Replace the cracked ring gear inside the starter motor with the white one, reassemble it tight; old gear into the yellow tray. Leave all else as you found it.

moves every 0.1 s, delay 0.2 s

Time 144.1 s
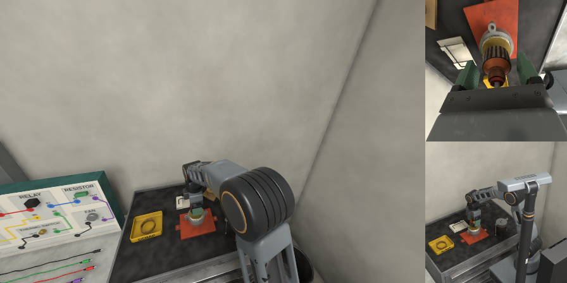C527 R479636356500600499526499403074e515549290

R526480494
R537488492
R546495491
R549503490
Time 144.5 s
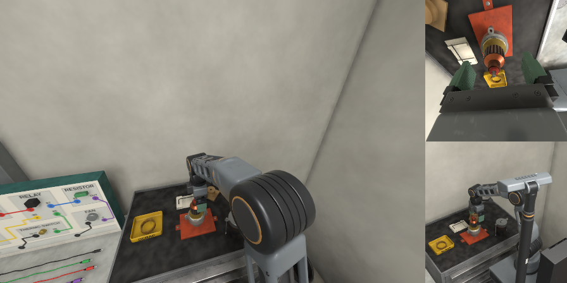C527 R485626355500600499525499403094e519546284

R549509490
R548513490
R546517490
R538519492
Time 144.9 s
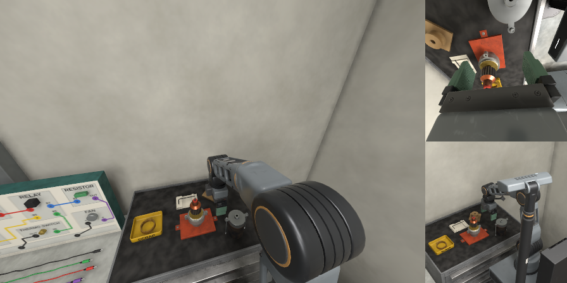C527 R505626351500600499526499403094e526544276

R529520494
R518517497
R509512498
R503506499
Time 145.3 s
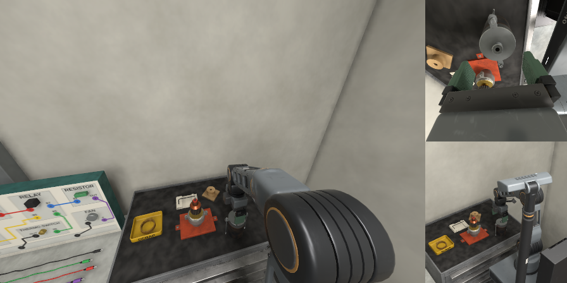C527 R521634347500600499526499403094e528543274

hold
hold
hold
hold
hold
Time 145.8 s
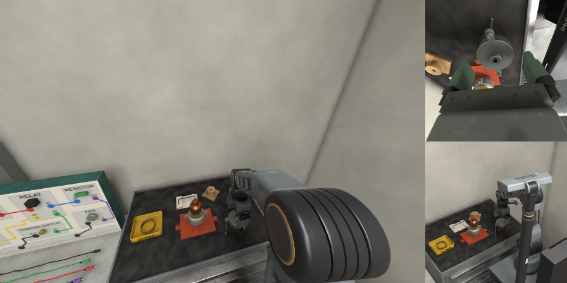C527 R524637346500600499526499403094e528543275

hold
hold
hold
R500501500
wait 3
R500504501
R500510502
R500519502
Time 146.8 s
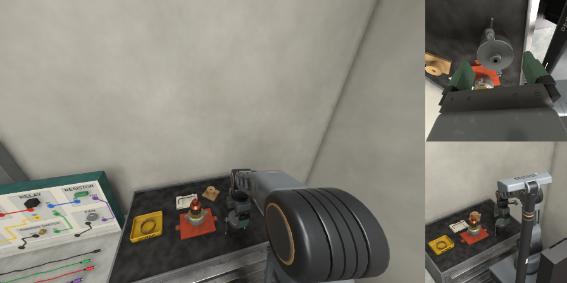C527 R524638346500600499526499403094e528543275

R501526500
R501529500
R500528500
R500521500
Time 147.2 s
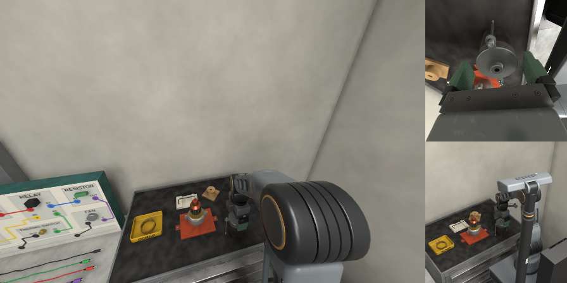C527 R524645347500600499526499403094e528544280

R500513500501501500500
R500506500
hold
hold
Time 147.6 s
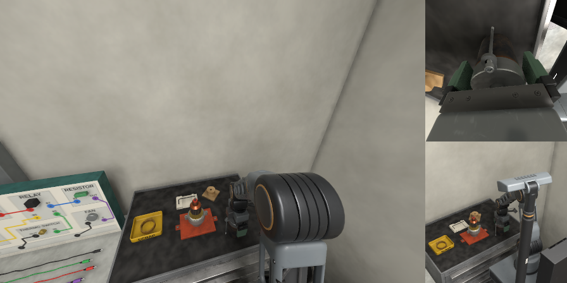C527 R524654347500600499525499403094e528546286

R500499500500500500460
R500499500500500500460
R500500500500500500460
hold
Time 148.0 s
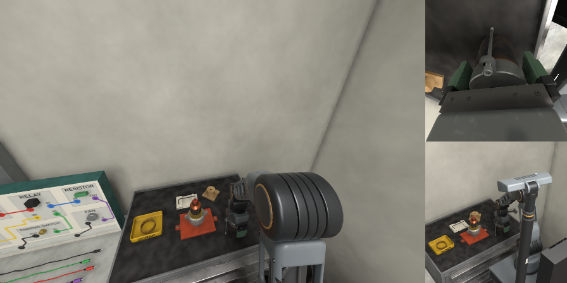C527 R524655347500600500525500403094e528546286

R500500500500500500460
R500500500500500500460
R500500500500500500490
R500500500500500500490
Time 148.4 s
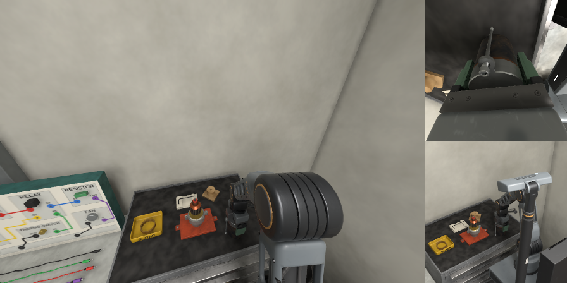C527 R524655347500600499525499403074e528546286

R500500500500500500490
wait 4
R500494500
R500487500
R498474501
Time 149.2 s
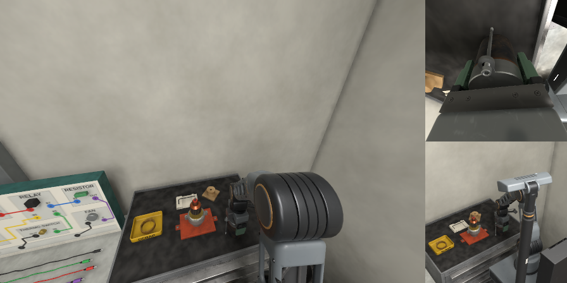C527 R524655347500600499525499403074e528546286

R496464501500501500500
R491452502500502500500
R485447503500502500500
R478449504500502500500
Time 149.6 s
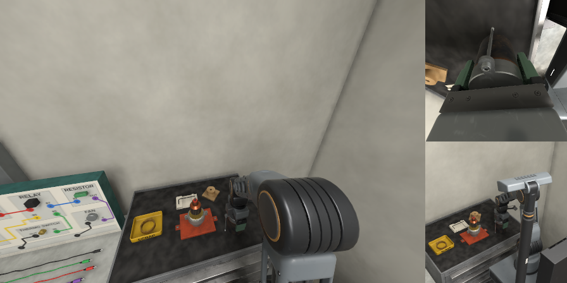C527 R523646347500600499524499403074e528544280

R473453506500503500500
R468456507500503500500
R463458508500503500500
R460463508
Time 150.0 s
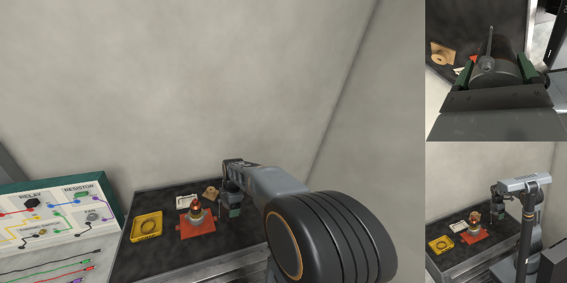C527 R515625349501600499521499402074e528543272

R457468509501502501500
R455474509501503501500
R455480509
R460490509500502500500
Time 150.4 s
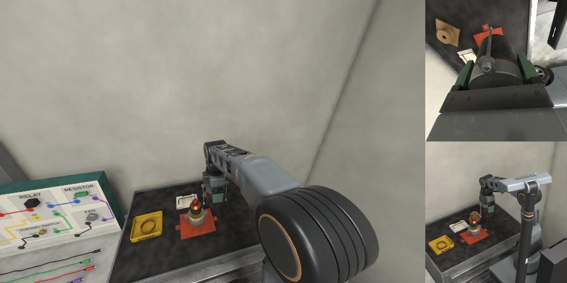C527 R498610352501600499517499401074e525543274

R469499507
R482505504500501501500
R492507501500501501500
R498504500
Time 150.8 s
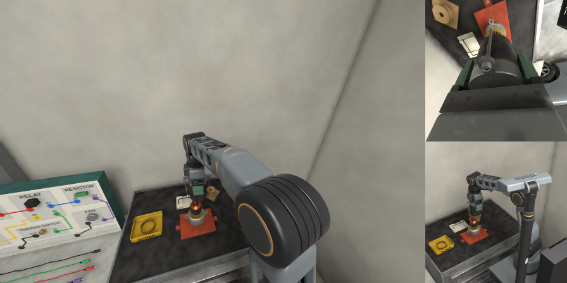C527 R481606356502600500514499401074e520545282

hold
R500498500
hold
hold
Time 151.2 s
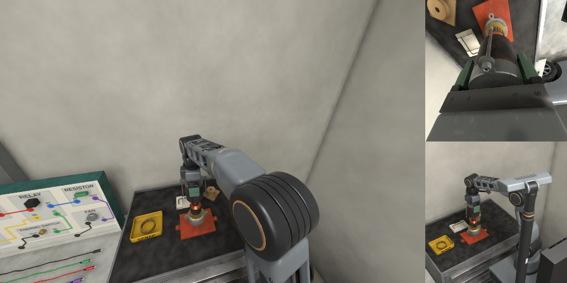C527 R479608357501600499513499401074e519546283

hold
hold
hold
hold
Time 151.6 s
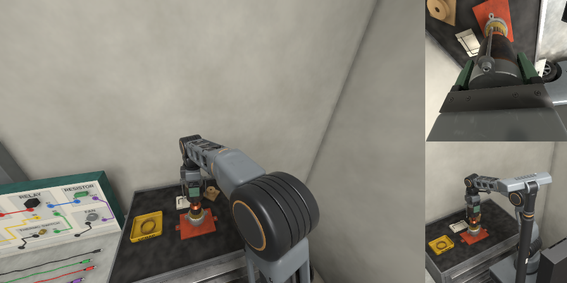C527 R479609357501600499513499401074e519546283

hold
R500500500500504500500
R500505500500507500500
R500513499500505500500
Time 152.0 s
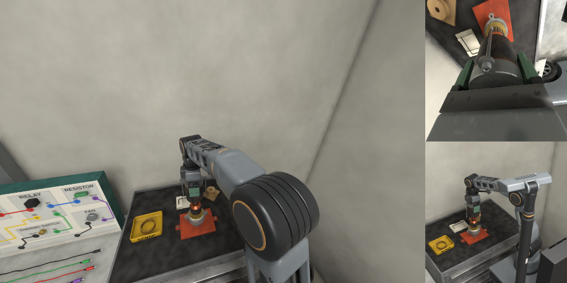C527 R479609357501600499513499401074e519546283

R501520499
R501525499
R500526500
R500526500
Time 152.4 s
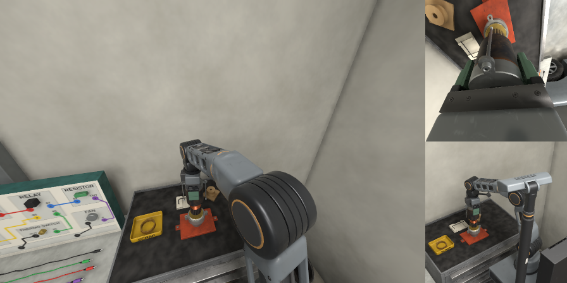C527 R479615356501600500506499400074e518546284

R500526500
R501522500
R501517499
R500510499500501500500
